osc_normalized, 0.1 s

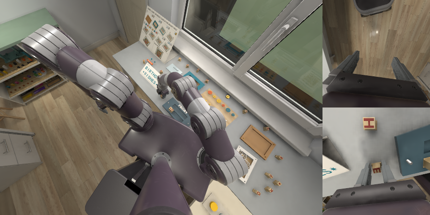R 358 231 17, 0 1 -100, -47 -89 -1, 32. L 56 455 127, 0 -1 -100, -92 39 0, 94. Base. Camera -11 31 818, 31 18 -93, 50 -87 0

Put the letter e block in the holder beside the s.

[0.000, 0.000, -0.003, 0.000, 0.000, 0.000, 1.00, 0.000, 0.000, 0.000, 0.000, 0.000, 0.000, -1.00, 0.000, 0.000, 0.000]
